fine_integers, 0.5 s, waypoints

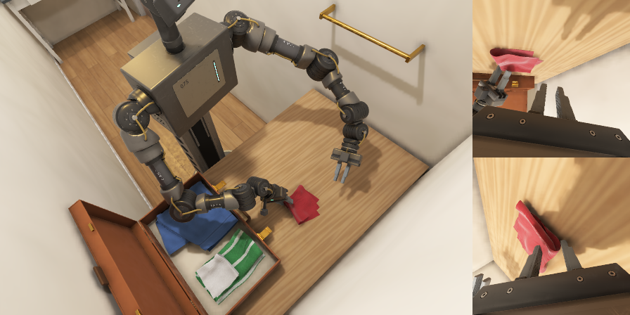R 547 -31 812, 45 33 -83, -68 -48 -56, 38. L 674 160 901, 27 -81 -52, 96 17 23, 19. Base. Camera 749 -359 1927, -41 28 -87, 74 66 -14
54690,-3077,81164,-23031,11858,-3508,3792,67376,16041,90068,15046,15738,-5741,1906,0,0,0

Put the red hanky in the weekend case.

54605,-3099,81145,-23027,11848,-3512,3263,67329,16031,89968,15041,15714,-5729,1906,-7,0,-6
